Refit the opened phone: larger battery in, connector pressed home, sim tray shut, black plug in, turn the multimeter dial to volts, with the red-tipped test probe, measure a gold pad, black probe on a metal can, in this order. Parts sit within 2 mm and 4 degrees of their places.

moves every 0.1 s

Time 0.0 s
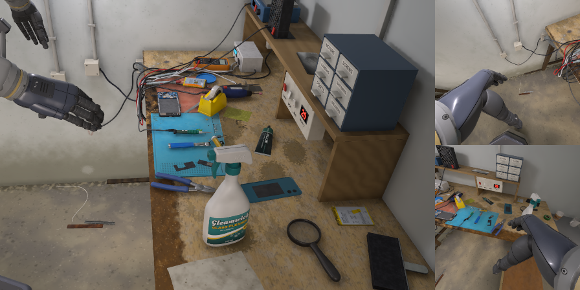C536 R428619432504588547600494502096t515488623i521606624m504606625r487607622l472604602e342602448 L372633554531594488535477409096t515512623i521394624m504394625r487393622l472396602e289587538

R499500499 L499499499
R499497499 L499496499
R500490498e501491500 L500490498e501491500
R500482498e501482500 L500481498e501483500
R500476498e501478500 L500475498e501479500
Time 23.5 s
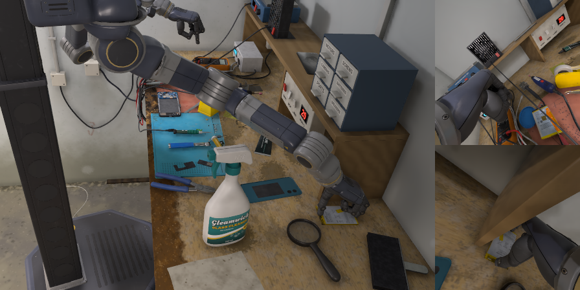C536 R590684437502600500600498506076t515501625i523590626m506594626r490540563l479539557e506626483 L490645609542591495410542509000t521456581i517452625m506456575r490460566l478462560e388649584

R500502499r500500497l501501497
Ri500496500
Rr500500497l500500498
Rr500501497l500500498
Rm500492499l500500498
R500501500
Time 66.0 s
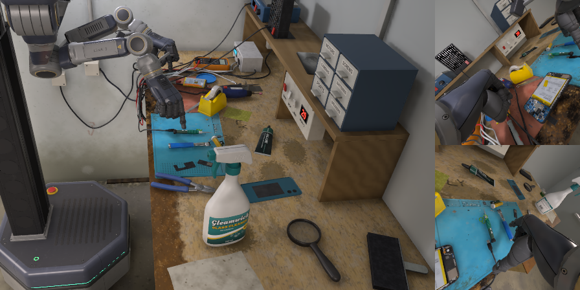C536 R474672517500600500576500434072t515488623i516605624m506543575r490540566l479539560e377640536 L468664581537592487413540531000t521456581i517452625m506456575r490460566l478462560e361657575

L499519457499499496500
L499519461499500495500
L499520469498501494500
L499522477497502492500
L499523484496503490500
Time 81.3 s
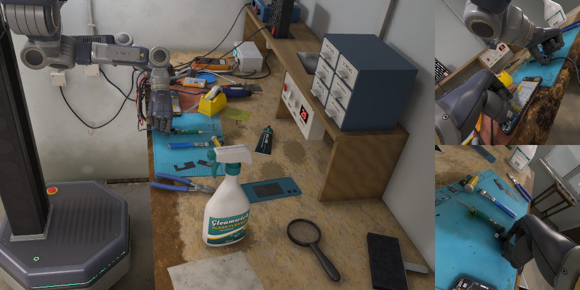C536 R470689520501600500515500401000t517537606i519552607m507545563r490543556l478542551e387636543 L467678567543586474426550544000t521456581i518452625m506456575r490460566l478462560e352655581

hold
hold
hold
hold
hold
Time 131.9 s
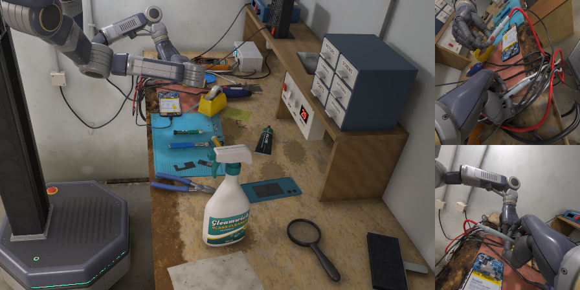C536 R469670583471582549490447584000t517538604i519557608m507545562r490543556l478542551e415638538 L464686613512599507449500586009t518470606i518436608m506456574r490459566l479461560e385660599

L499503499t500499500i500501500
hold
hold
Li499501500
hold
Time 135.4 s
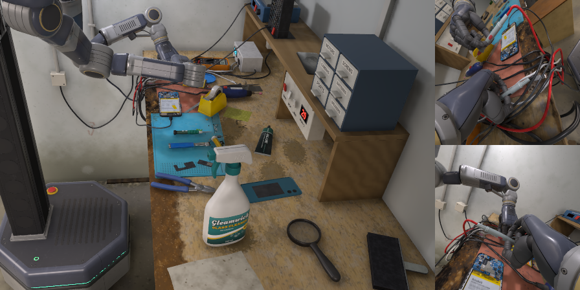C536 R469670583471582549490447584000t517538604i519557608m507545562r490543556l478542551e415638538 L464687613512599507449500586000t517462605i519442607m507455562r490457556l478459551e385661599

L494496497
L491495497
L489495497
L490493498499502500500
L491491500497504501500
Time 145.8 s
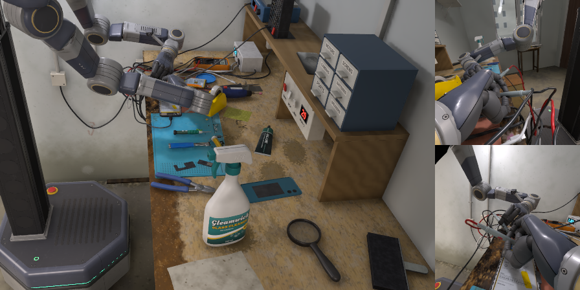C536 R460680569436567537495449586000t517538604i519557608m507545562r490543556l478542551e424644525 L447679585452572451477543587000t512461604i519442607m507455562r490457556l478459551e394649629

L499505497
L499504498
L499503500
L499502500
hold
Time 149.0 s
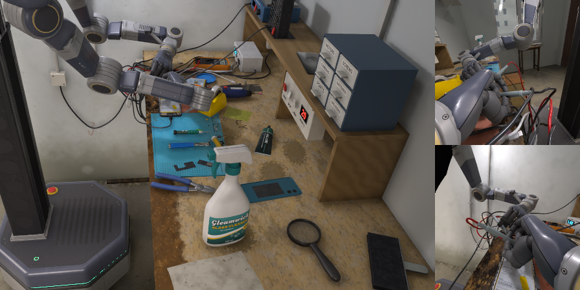C536 R460677570436567536495449586000t517538604i518557608m507545562r490543556l478542551e423644526 L446678587453574451475542587000t512461604i519442607m507455562r490457556l478459551e391648631

R504491504498502497500 L496487516507489496500e478502503
R505494505498502496500 L496488519508487495500e475504500
R506495505498502496500 L497490519509486495500
R506495505497502496500 L500492518509486495500
R507495505497502495500 L504495516509486495500
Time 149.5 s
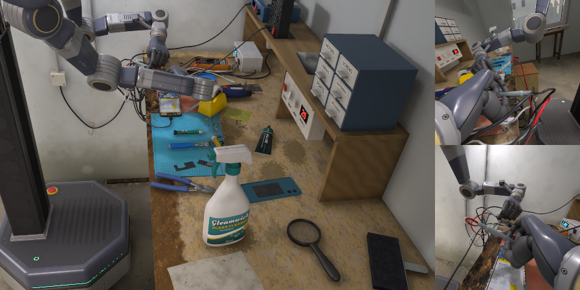C536 R463674573442573536495453588000t517538604i518557608m507545562r490543556l478542551e423643528 L446673597472584454457532584000t512461604i519442607m507455562r490457556l478459551e378650630

R507495505497503495500 L508498513509485495500
R507495505497503495500 L510500512510485495500
R506496505497502495500 L511501511510486495500
R506496506497502495500 L511502511510486495500
R506495505497503496500 L511502511510485494500
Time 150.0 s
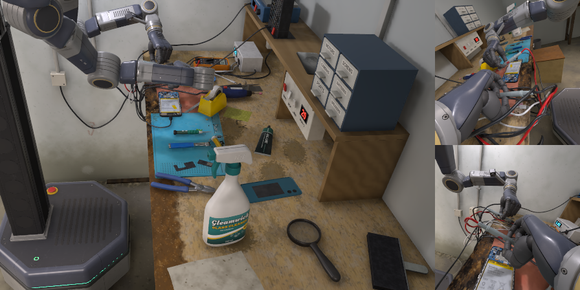C536 R467672577451580534494459591000t517538604i518557608m507545562r490543556l478542551e422642530 L452673605491593465437522574000t512461604i519442607m507455562r490457556l478459551e372653625

R506495504497503496500 L511502510509485494500
R504497503498501497500 L512504510509486495500
R502498502499501498500 L512508511509487496500
L512514512508488496500
R500499499500500499500 L512518512507489496500
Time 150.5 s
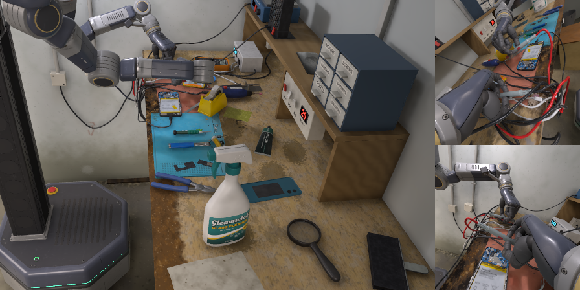C536 R470671579456584532496462592000t517538604i518557608m507545562r490543556l478542551e422641531 L460678612507598481421517559000t512461604i519442607m507455562r490457556l478459551e369657615

L510519510506491496500e503507474
R499499499 L507518507504494497500e506507473
L503514503503497499500e505505480
L501511500e504503487
L500507499e503502492
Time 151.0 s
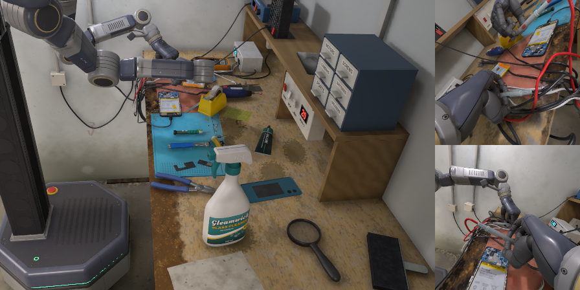C536 R470671579456584532495462592000t517538604i518557608m507545562r490543556l478542551e422641531 L463687616512599489416516552000t512461604i519442607m507455562r490457556l478459551e372660604

L499504500
L499502499
hold
hold
hold
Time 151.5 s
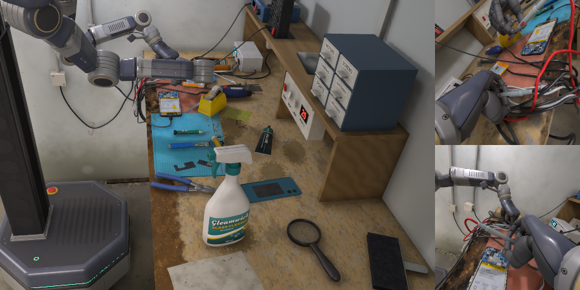C536 R470671579456584532495462592000t517538604i518557608m507545562r490543556l478542551e422641531 L463688617512599489416516552000t512461604i519442607m507455562r490457556l478459551e372660603

hold
hold
hold
L499499499
hold
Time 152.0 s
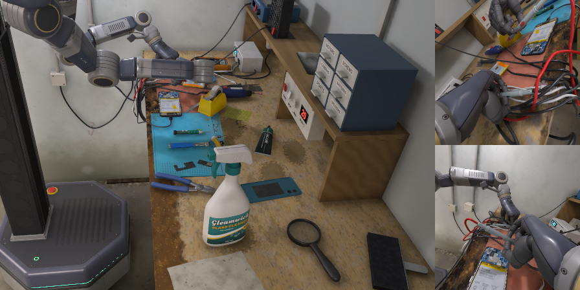C536 R470671579456584532495462592000t517538604i518557608m507545562r490543556l478542551e422641531 L463688617512599489416516552000t512461604i519442607m507455562r490457556l478459551e372660603

hold
hold
L499499499
hold
hold
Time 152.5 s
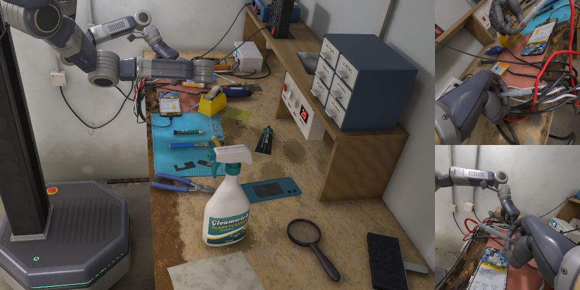C536 R470671579456584532495462592000t517538604i518557608m507545562r490543556l478542551e422641531 L463688616512599489416516552000t512461604i519442607m507455562r490457556l478459551e372660603

hold
Li505526480
Lt509480486i505523483m500500501r500500501
L500501499t507491496i502512492m500501505r500503503l501502502
L500502499500499499500t506505502i500498499m500501509r500503506l501502506
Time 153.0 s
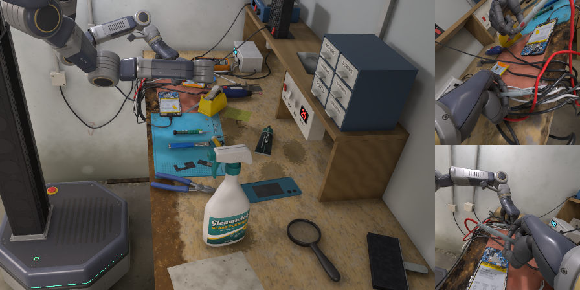C536 R470671579456584532495462592000t517538604i518557608m507545562r490543556l478542551e422641531 L463688616512599489416516552000t512461604i519443607m507455563r490457556l478459551e372660603

L499501500t505508503i499493500m500499508r500501506l501502507
Lt505509503i498492501m500500506r500500504
Lt504508502i498493501m500501504r500500502l500500503
Lt503506501i499498501m500500502r500500502
Lt503505501i500501500m499500502r500500502
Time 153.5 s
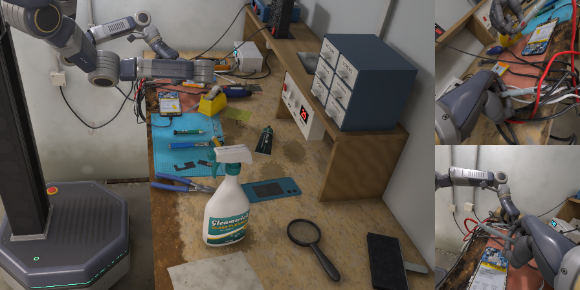C536 R470671579456584532495462592000t517538604i518557608m507545562r490543556l478542551e422641531 L464688617513599489416517551010t517470606i517434608m507456574r490460564l479461559e373660602

Lr500500502
Lt502504501r500500502
L498500499
Lm500500501
L498500499
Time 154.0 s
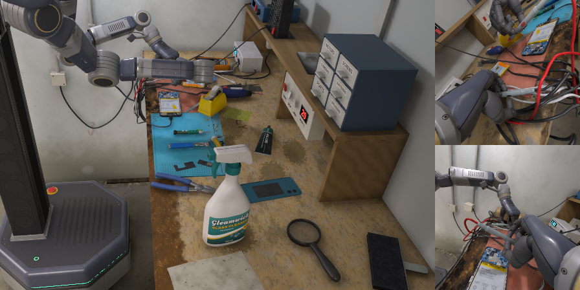C536 R470671579456584532495462592000t517538604i518557608m507545562r490543556l478542551e422641531 L463688617512599489416516552011t518471606i518435608m506456574r490460566l479461559e372660602

L499499499
L499497499t501502501
L498494499t500501501
R499499501 L498488499
R499499505499501498500 L498481500t499499500m500500499
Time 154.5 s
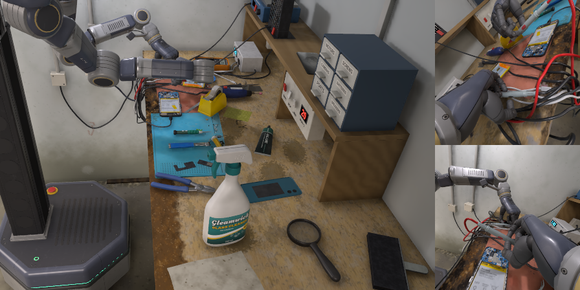C536 R470671579456584532495462592000t517538604i518557608m507545562r490543556l478542551e422641531 L463685617512599489416516551012t519473607i518435608m506457575r490460566l479461559e372660603

R499500512496503494500 L497474502t499498499
R498501520494505491500 L496467503500499500500t499498499
R497501527493506488500 L495465504500496499500t499498499
R497500531492507486500 L495467505499492498500
R496504528493507486500 L494471506499489497500
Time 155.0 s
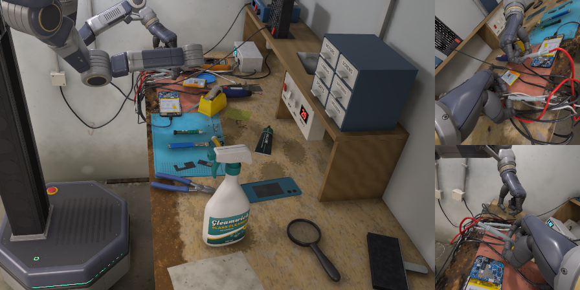C536 R470672591475593526498473596000t517538604i518557608m507545562r490543556l478542551e414642534 L461668619515598489413518546010t518471606i518436608m506457574r490460566l479461559e372659609

R496509523494506488500 L494474506500487496500
R495515517495505490500t503524483i506474478 L495480504500488496500
R494520511496504492500e485505498 L497486503500491498500
R494521506497502495500 L498493502500495499500
R495519503498501497500 L499497500
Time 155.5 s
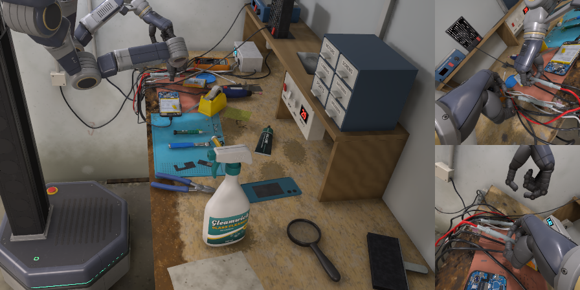C536 R468681599493598518502482598000t515538604i519557608m507545562r490543556l478542551e405645533 L460659622521597492407523529009t518470606i518436608m506457574r490460566l479461559e372660604

R495515501499501498500
R496512499
R497508498t508524483i506474479
R497505499
hold
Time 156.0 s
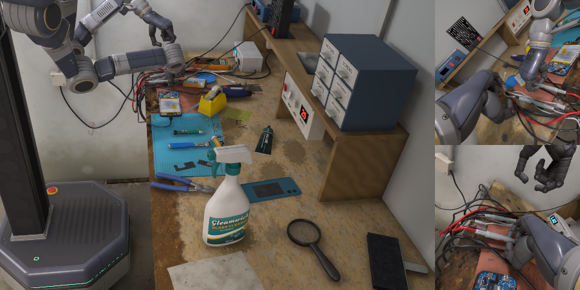C536 R467687600495598518502482598000t513539604i519557608m507545562r490543556l478542551e404647531 L460659622522597493407523529009t518470606i518436608m506457574r490460566l479461559e372660604

R498502499
hold
hold
hold
hold
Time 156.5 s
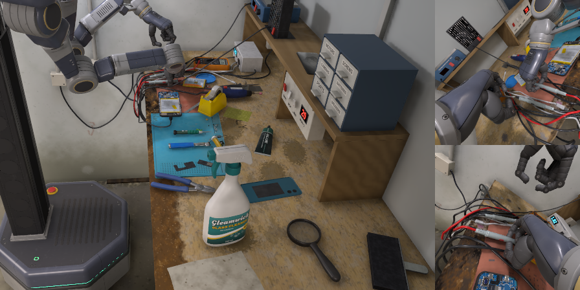C536 R466687600495598518502482598000t514539604i519557608m507545562r490543556l478542551e404647531 L460659622522597493407523529009t518470606i518436608m506457574r490460566l479461559e372660604

hold
hold
hold
hold
hold
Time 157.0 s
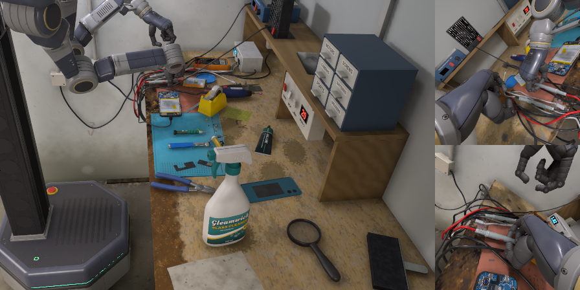C536 R466687600496598518502483598000t514539604i519557608m507545562r490543556l478542551e404647531 L460659622521597493407523529009t518470606i518436608m506457574r490460566l479461559e372660604

hold
hold
hold
hold
Ri506474480
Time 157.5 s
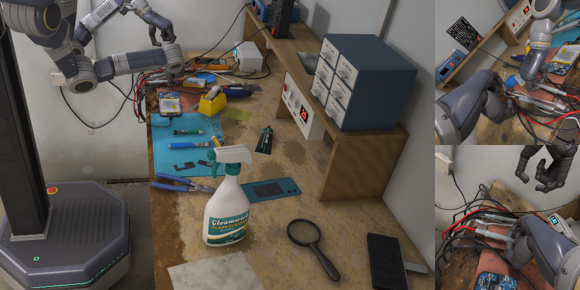C536 R466687600496598518502483598000t514539604i519557608m507545562r490543556l478542551e404647531 L460659622521597493407523529009t518470606i518436608m506457574r490460566l479461559e372660604

Rt506518489i504480486m500500503r500499502l500499501
Rt505504498i501494495m500499506r500498506l500499503
Rt504493503i499505499m500497509r500499506l501498506
Rt504491504i499507500m499499508r500498508
Rt504491504i499507500m499500503r500499505
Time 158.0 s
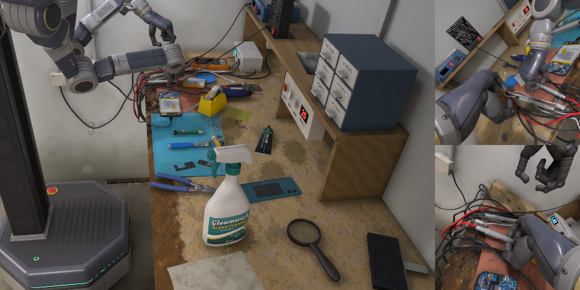C536 R466687600496598518502483598003t515534605i518561607m507542571r490541562l479540556e404647531 L460659622521597492407523529009t518470606i518436608m506457574r490460566l479461559e372660604

Rt503492502i499505501m500500502r500499503l500500502
Rt504493501i500501500m500501502r500500501l500500502
Rr500500501
R498501497t504494501
R498500498t504494502i500499500l500500501
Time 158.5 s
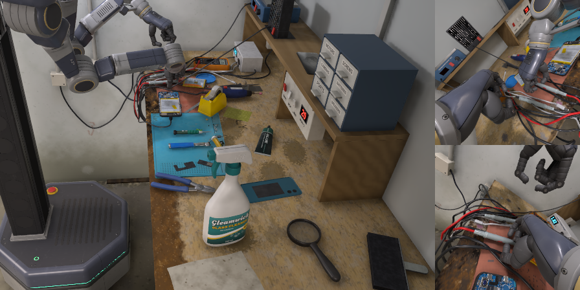C536 R467687600496598517502483598010t517530605i518565608m506544574r490540566l478539559e404647531 L460659622521597492407523529009t518470606i518436608m506457574r490460566l479461559e372660604

hold
R498500498
R498499499t503497502
R498497499
R498492499
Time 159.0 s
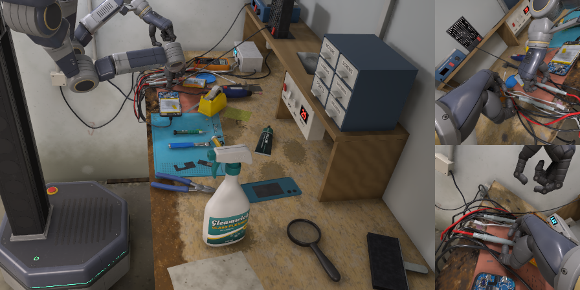C536 R467686600495598517502483598012t519527607i518565608m506544574r490540566l478539560e404647531 L460659622521597492407523529009t518470606i518436608m506457574r490460566l479461559e372660604

R498485498t502499501
R498475496t500501500
R497468493501501500500t498503499
R496466488502503499500t497503498e493500502
R495467482504506498500t498503499e488504497
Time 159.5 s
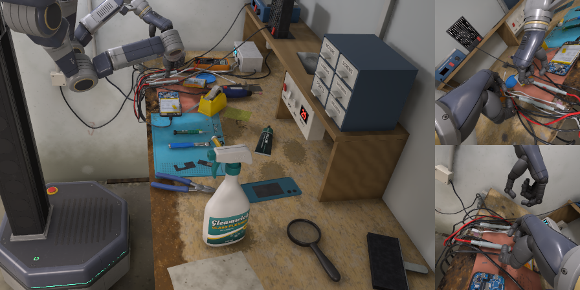C536 R466672597496598519504481598011t519528607i518565608m506544574r490540566l478539560e402646532 L460659622521597492407523529009t518470606i518436608m506457574r490460566l479461559e372660604

R492473475507510497500e481512485
R491479469510513496500
R491481467511514496500
R491482467511515496500
R491483468511515496500
